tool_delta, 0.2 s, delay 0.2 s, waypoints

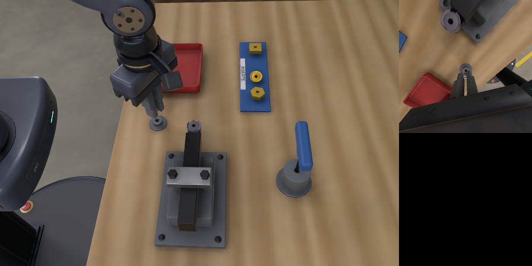R -113 509 417, 0 100 0, -57 0 -82, 9. Base. Camera 559, -5 82 57, 100 6 0

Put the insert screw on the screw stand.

R499500507500500500491 B500500500
